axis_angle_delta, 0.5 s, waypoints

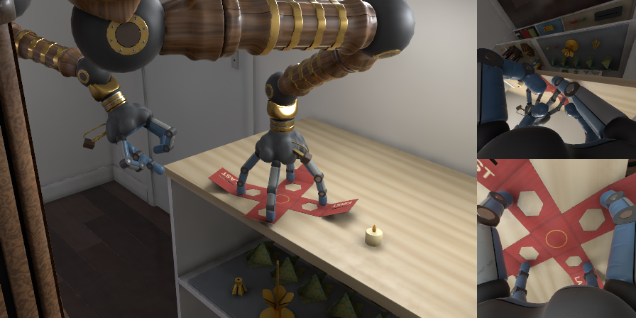R 615 -6 17, 0 0 -100, -55 84 0, 193, tips 0 -106 179, 106 0 179, 0 106 179, -106 0 178. L 376 184 100, 27 -51 -82, -38 72 -58, 15, tips 0 0 179, 34 0 132, 0 -34 132, -34 0 132. Base. Camera -297 -961 725, 57 71 -42, 77 -64 -2

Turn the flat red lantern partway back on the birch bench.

right position: -0.1 0.0 0.4; rotation: -0.12 0.03 -0.99 0.7; gripper: 17.7; thumb: 0.0 0.9 0.0; index: -0.9 0.1 0.0; middle: 0.0 -1.0 0.0; ring: 0.8 0.0 0.1
left position: 0.0 0.0 0.0; rotation: 0.97 0.17 -0.19 0.1; gripper: 1.5; thumb: 0.0 0.0 -0.1; index: 0.0 0.0 0.0; middle: 0.0 0.0 0.0; ring: 0.0 0.0 0.0
base: 0.0 0.0 0.0
